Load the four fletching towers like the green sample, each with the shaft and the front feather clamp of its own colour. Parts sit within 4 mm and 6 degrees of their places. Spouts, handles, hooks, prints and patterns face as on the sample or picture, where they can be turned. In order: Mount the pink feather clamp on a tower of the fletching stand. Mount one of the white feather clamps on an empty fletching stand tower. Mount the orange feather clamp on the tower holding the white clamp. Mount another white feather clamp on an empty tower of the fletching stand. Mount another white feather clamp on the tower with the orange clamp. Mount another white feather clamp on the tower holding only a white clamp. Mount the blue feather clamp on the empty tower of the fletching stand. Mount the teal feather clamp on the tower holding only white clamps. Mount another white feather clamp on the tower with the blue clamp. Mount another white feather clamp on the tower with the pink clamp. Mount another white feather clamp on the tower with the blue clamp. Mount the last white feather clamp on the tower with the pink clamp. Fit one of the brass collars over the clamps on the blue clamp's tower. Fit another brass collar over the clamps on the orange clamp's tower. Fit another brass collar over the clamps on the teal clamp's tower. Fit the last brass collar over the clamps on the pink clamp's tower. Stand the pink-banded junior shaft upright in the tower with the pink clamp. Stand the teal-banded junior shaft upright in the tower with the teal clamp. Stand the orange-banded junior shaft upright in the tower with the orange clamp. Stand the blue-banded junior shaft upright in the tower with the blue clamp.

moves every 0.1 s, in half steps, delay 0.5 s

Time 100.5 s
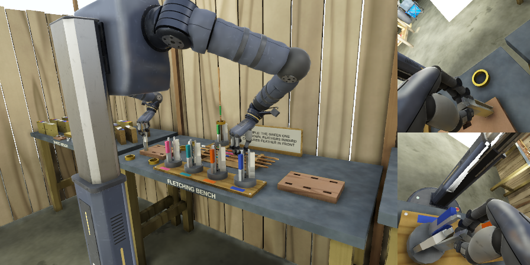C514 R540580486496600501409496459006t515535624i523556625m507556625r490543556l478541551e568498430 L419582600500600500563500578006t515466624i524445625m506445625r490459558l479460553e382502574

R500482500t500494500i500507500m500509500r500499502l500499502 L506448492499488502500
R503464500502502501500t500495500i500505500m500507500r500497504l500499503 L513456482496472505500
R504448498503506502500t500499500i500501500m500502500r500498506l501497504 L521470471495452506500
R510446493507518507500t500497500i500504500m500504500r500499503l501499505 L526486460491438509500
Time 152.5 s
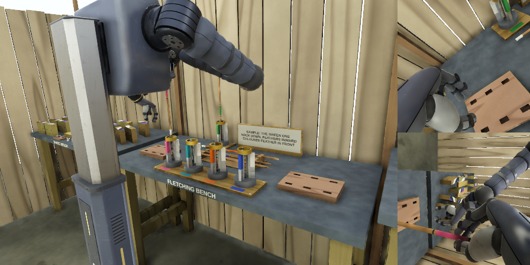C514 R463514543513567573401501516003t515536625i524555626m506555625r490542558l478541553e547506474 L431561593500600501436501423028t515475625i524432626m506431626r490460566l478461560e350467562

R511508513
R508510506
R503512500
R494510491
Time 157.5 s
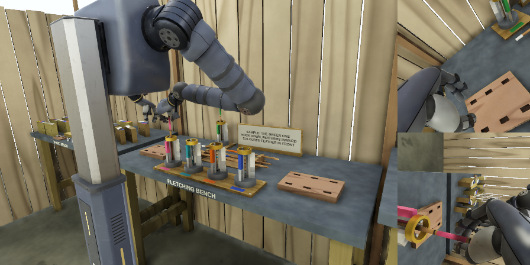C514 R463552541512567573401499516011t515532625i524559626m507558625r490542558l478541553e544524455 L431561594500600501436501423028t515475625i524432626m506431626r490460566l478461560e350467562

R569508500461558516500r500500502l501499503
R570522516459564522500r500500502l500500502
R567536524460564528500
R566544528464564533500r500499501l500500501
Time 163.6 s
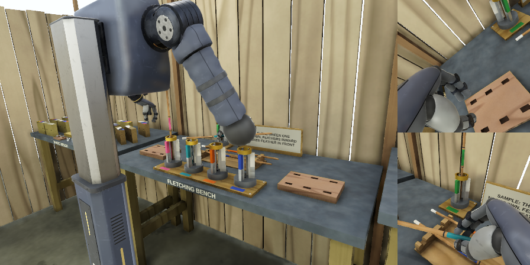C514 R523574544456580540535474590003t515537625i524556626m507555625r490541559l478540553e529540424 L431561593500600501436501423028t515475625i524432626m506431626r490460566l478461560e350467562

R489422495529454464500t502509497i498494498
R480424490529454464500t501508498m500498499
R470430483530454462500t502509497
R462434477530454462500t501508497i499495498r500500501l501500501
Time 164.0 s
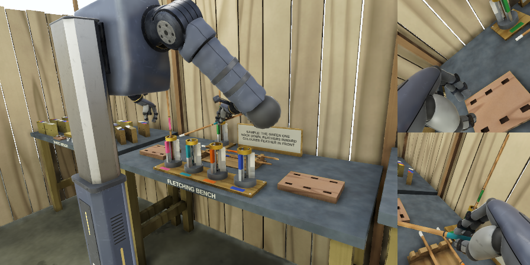C514 R523556544465583543494452587003t514537625i524556626m506555625r490543557l478542551e546529424 L431561593500600501436501423028t515475625i524432626m506431626r490460566l478461560e350467562

R454438474529454464500t502509497
R454438474529454464500i499494498m500497499
R453442473527454463500t502510497
R453442473527454463500r500500499l500500499
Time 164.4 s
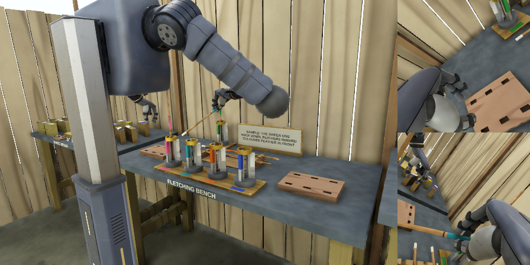C514 R520540543472582550453443567003t514537625i524555626m506555625r490543556l478542551e553522426 L431561593500600501436501423028t515475625i524432626m506431626r490460566l478461560e350467562

R451444472529454464500t501509498
R450450467529454464500t501510497
R449462461527454463500m500497498
R453478456526456464500
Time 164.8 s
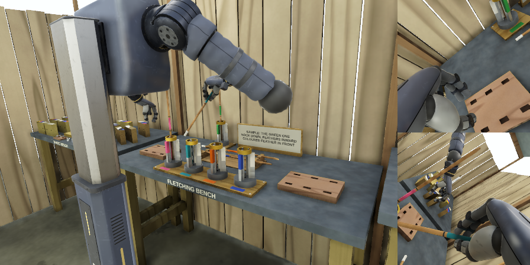C514 R511526538476577558420450534003t515537624i524555626m506555625r490543557l479542552e556519428 L431561593500600501436501423028t515475625i524432626m506431626r490460566l478461560e350467562

R458494455525460469500t501509497m500498499
R466508461518468476500t501510497
R475518472512480484500t501507498i499495498
R486520485507488490500r500500501l500499501
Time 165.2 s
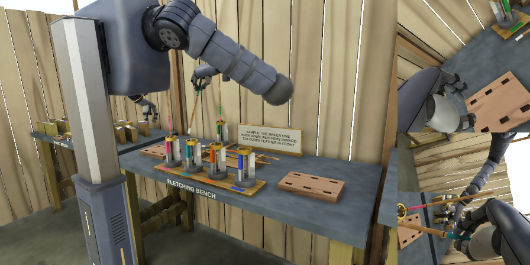C514 R500515532476571566404472495003t514537625i524555626m506554625r490543557l478542551e559514434 L431561593500600501436501423028t515475625i524432626m506431626r490460566l478461560e350467562

R495518494
R500510497m500498499
hold
R500500500
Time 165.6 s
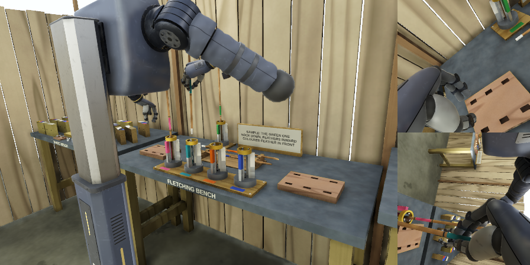C514 R492514523473566570406496467003t514537625i524555626m506555625r490542557l478542551e560512436 L431561593500600501436501423028t515475625i524432626m506431626r490460566l478461560e350467562

hold
hold
R494500498
R487502493
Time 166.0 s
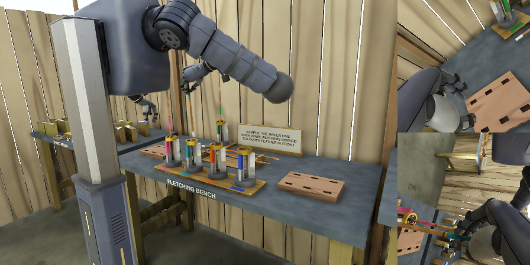C514 R491517522472565570407499464003t514537625i524555626m506555625r490542557l478541552e559513435 L431561593500600501436501423028t515475625i524432626m506431626r490460566l478461560e350467562

R490514493499500502500
R497526498
R502530501
R503528502502502501500
R505522504
R508514506e501498496
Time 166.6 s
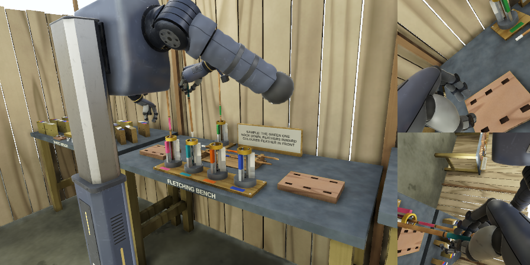C514 R489518522472565570407499464003t514537625i524555626m506555625r490542558l478541552e559514435 L431561593500600501436501423028t515475625i524432626m506431626r490460566l478461560e350467562

R510508510
R512506511499500502500
R507510507
R502514501
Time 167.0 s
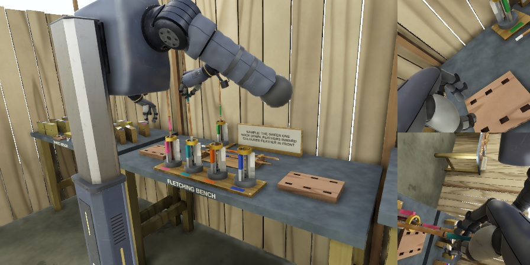C514 R489523522472565570407498464003t514537625i524555626m506555625r490542558l478541552e558516433 L431561593500600501436501423028t515475625i524432626m506431626r490460566l478461560e350467562

R495510494
R492504487
R491502486
R491502486500500503500t502508498r500500501l501500501
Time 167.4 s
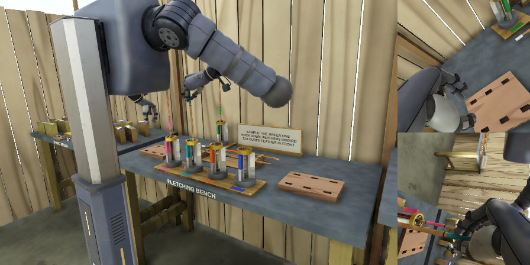C514 R491526523472565570407497464003t514537625i524555626m506555625r490542558l478541552e558516433 L431561593500600501436501423028t515475625i524432626m506431626r490460566l478461560e350467562

R494502488
R496504492
R501508498
R505512504
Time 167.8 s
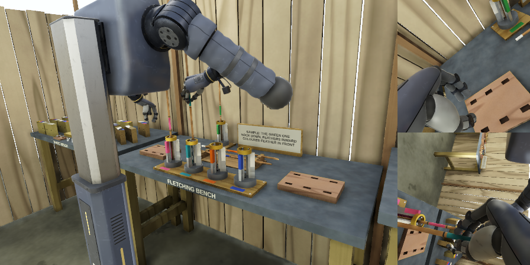C514 R491528522471565570407497464003t514537625i524555626m506555625r490542558l478541552e557517431 L431561593500600501436501423028t515475625i524432626m506431626r490460566l478461560e350467562

hold
hold
R500500500
hold
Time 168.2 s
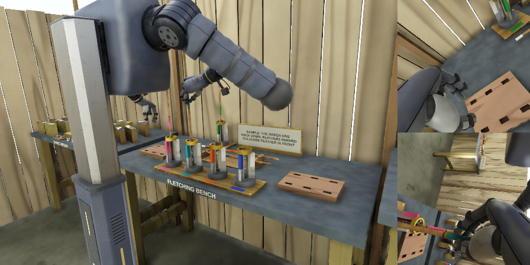C514 R489528520471564571407496465003t514537625i524555626m506555625r490542558l479541553e557518429 L431561593500600501436501423028t515475625i524432626m506431626r490460566l478461560e350467562

R500502500
R499514502
R499530502
R500546503499500502500
R502558501
R500560500
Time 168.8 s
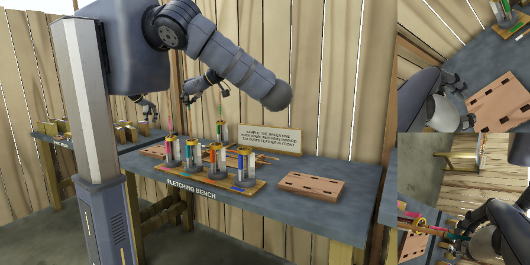C514 R490530521470565570407496464003t514537625i524555626m506555625r490542559l479541553e556518429 L431561593500600501436501423028t515475625i524432626m506431626r490460566l478461560e350467562

R501558498
R500548500
R502536501
R502528501
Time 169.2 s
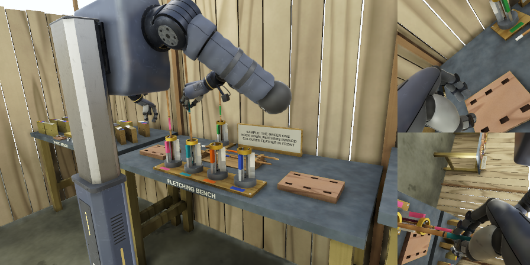C514 R490536521470565570407496464003t514537625i524555626m506555625r490542559l479541553e555520428 L431561593500600501436501423028t515475625i524432626m506431626r490460566l478461560e350467562

R500522500
R500512500
hold
hold
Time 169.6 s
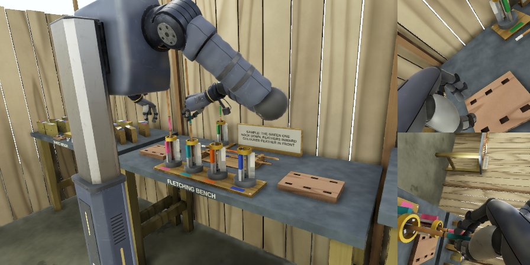C514 R490548521470565570407495464003t514537625i524555626m506555625r490542559l479541553e551524425 L431561593500600501436501423028t515475625i524432626m506431626r490460566l478461560e350467562

R500510500
R500520500
R500524497
R501520498
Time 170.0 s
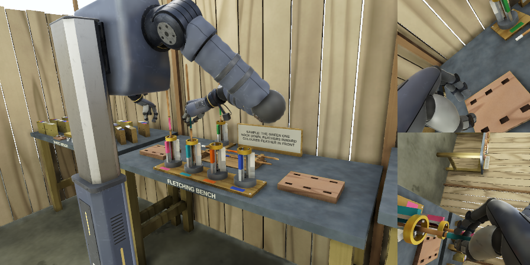C514 R490553522470565570407495464003t514537625i524555626m506555625r490542559l479541553e550525425 L431561593500600501436501423028t515475625i524432626m506431626r490460566l478461560e350467562

R500512500
hold
Rt503509497
Rt503510497i498495498m500497498r500500499
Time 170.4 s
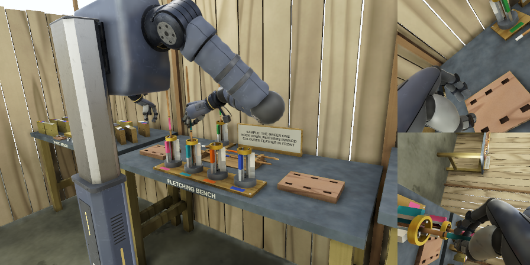C514 R490555522470565570407495464003t514537625i524555626m506555625r490542559l479541553e549526424 L431561593500600501436501423028t515475625i524432626m506431626r490460566l478461560e350467562

Rt502508498i499496499m500498499
Rt501502500i500499500m500499500
R501504498t500499500i500501500m500501500r500500501
R501502498t500498500i500502500m500502500
Rt500497500i500504500m500504500
R504498491t500496500i500505500m500505500
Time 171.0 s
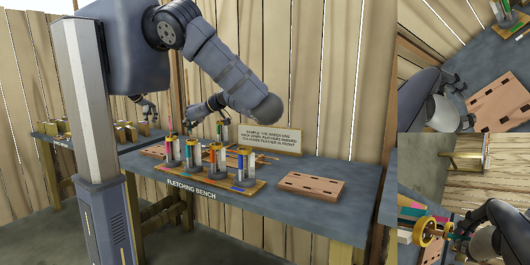C514 R490557522470565570407495464003t514537625i524555626m506555625r490542558l479541553e548526424 L431561593500600501436501423028t515475625i524432626m506431626r490460566l478461560e350467562

R511498478t501491500i500510500m500509500r500499503l500499502
R519500457500502500500t501493500i500508500m500508500r500498504l500498503
R528502444497506500500t501500499i500500499m500501500r500499504
R533506455490516497500t500504499r500499503l501499503
R535512479481528496500l500500502
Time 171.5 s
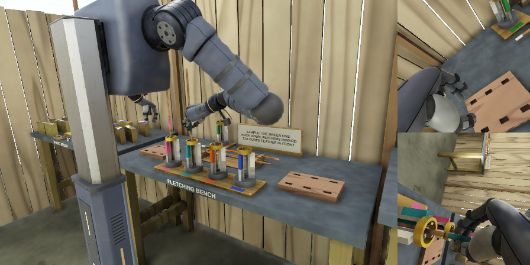C514 R490557521470565570407495464009t514534625i524558626m506558625r490542559l479541553e548527424 L431561593500600501436501423028t515475625i524432626m506431626r490460566l478461560e350467562

R535520513472544497500t500502500r500500502
R535524540464556499500r500500502l500500502
R533526553462562502500
R536526556460564504500
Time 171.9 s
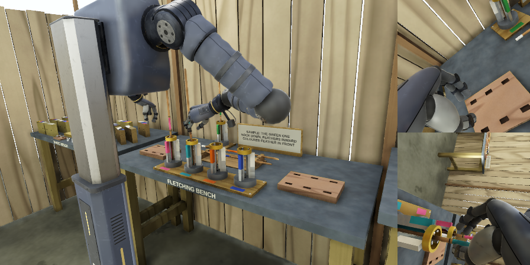C514 R495558512473566570405495468020t515529625i524564625m506564625r490541563l479539556e550524415 L431561593500600501436501423028t515475625i524432626m506431626r490460566l478461560e350467562

R539528555461566509500
R541528556462566515500
R539528558464564519500
R541528559466564523500
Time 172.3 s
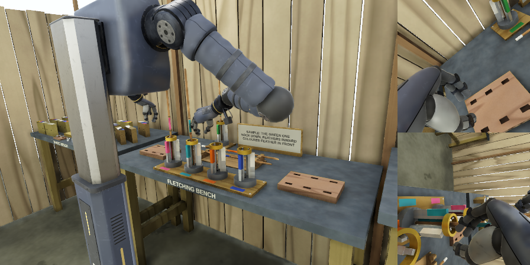C514 R503563515496581559400493502015t515532624i524562625m506562625r490540565l479539559e551522413 L431561593500600501436501423028t515475625i524432626m506431626r490460566l478461560e350467562

R543530556470564528500
R545530554473564530500
R545530554478564531500
R546530553481566533500
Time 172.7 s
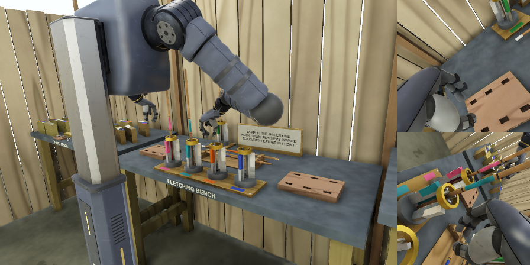C514 R512569526510594532413493550015t515532624i524562625m506562625r490540566l479539559e548527424 L431561593500600501436501423028t515475625i524432626m506431626r490460566l478461560e350467562

R547532551486566537500
R547532551492564539500
R547532548496564539500
R547534548499564539500
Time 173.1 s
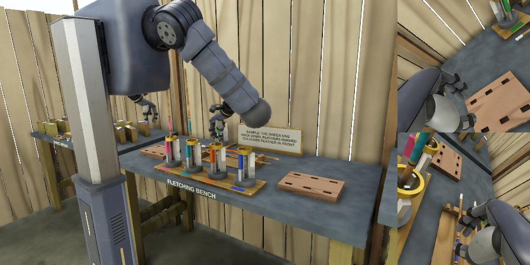C514 R521576538499600507447493585015t515532624i524562625m506562625r490540566l479539559e543531435 L431561593500600501436501423028t515475625i524432626m506431626r490460566l478461560e350467562

R546534546505564538500
R544534544510564537500
R542532540513560534500
R536530536513554529500
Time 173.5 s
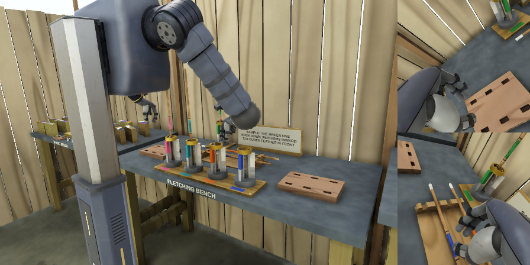C514 R530583549473596504494494600015t515532624i524562625m506562625r490540566l479539559e537534443 L431561593500600501436501423028t515475625i524432626m506431626r490460566l478461560e350467562

R526520526512540521500
R516514516509526511500
hold
R504502501502504501500
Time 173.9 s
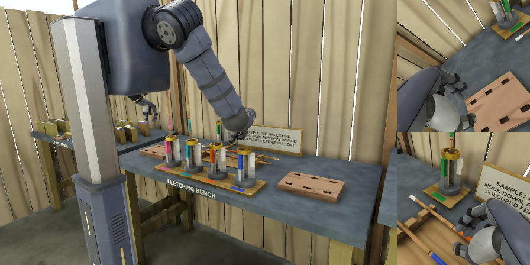C514 R539589559453585525540496591015t515532624i524562625m506562625r490540566l479539559e530537449 L431561593500600501436501423028t515475625i524432626m506431626r490460566l478461560e350467562

hold
hold
R499512502
R499526502501500498500
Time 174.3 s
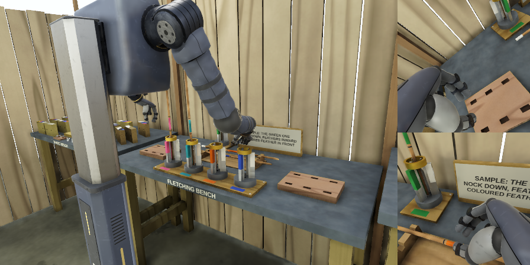C514 R543593565451576543563497578015t515532624i524562625m506562625r490540566l479539559e524538453 L431561593500600501436501423028t515475625i524432626m506431626r490460566l478461560e350467562

R499542502
R499550502
R502540501
R502522501
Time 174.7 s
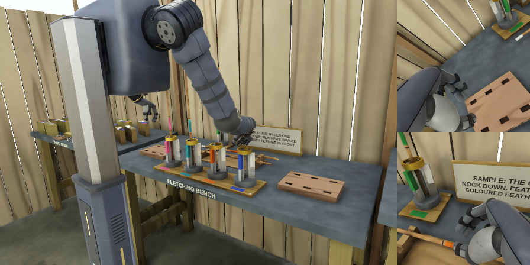C514 R544593565451576543563497578015t515532624i524562625m506562625r490540566l479539559e524538453 L431561593500600501436501423028t515475625i524432626m506431626r490460566l478461560e350467562

R500510500
hold
hold
Rt500504500i499497500m500496500
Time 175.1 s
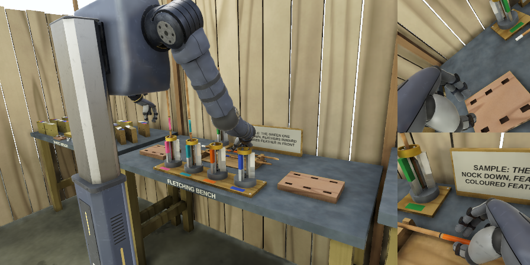C514 R543602565451576544563496578015t515532624i524562625m506562625r490540566l479539559e523537458 L431561593500600501436501423028t515475625i524432626m506431626r490460566l478461560e350467562

Rt500505500i499496500m500495500
Rt500505500m500495500
Rt500500499i500496500m500495500
Rt500499500i500496501m500495500
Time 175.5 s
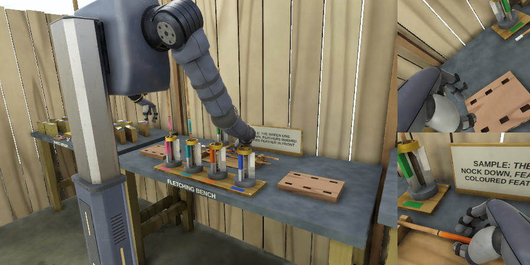C514 R543604566451576544563496578015t515532624i524562625m506562625r490540566l479539559e522536460 L431561593500600501436501423028t515475625i524432626m506431626r490460566l478461560e350467562

Rm500495500
Ri500495500m500496500
Rt500504499i500498499m500499499
R498502499500500500500t501509497i499497498m500498498r500500498l500501498
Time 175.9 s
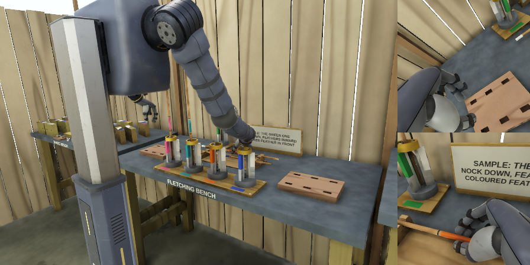C514 R543604566451576543563496578008t515535625i523558625m506557625r490540566l479539559e522536460 L431561593500600501436501423028t515475625i524432626m506431626r490460566l478461560e350467562

Rt501510497i499497498m500498498r500500497l501500497
R498500499t501508498l501500497
R500496500r500500497l500500498
R502494501t501506498r500500497l500500498
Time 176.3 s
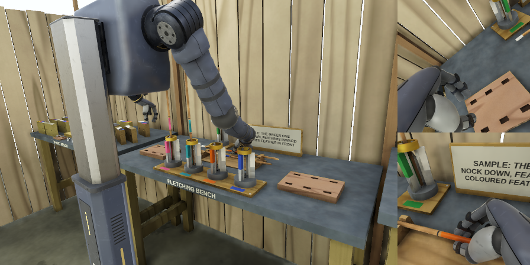C514 R544604566451576543563496578005t515533625i524554626m506552626r490540566l479539559e522536460 L431561593500600501436501423028t515475625i524432626m506431626r490460566l478461560e350467562

R502488501t501504499i499497499m500499499l500500498
R501484498r500500497l500501498
Rr499501498
hold
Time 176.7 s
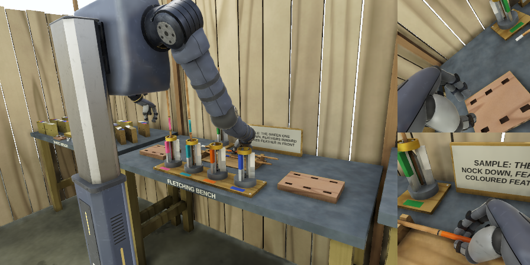C514 R543604565452576543563496578003t515535624i524555625m506552625r491540563l479539556e522536460 L431561593500600501436501423028t515475625i524432626m506431626r490460566l478461560e350467562

hold
R500490500
R500478500
R500460497501498498500
